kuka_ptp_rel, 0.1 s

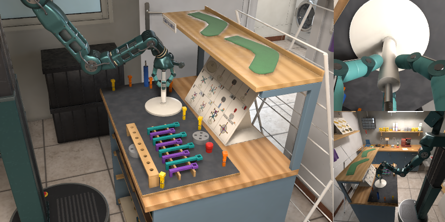R joints 13 26 92 16 -81 158, 568 -78 131, 0 1 -100, -98 -21 0, 20, tips 0 -19 151, 15 9 151, -16 10 152. Torso joints 786. Base. Camera 114 -1439 834, 28 81 -51, 95 -32 1

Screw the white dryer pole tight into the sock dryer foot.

PTP_REL {A1 -0.05, A2 -0.02, A3 0.02, A4 -0.43, A5 0.07, A6 0.67}
GRIP(6.8)
SET_thumb({thumb_x 0.0, thumb_y -2.9, thumb_z 0.9})
SET_index({index_x 3.5, index_y 1.5, index_z 1.5})
SET_middle({middle_x -4.0, middle_y 2.0, middle_z 2.0})
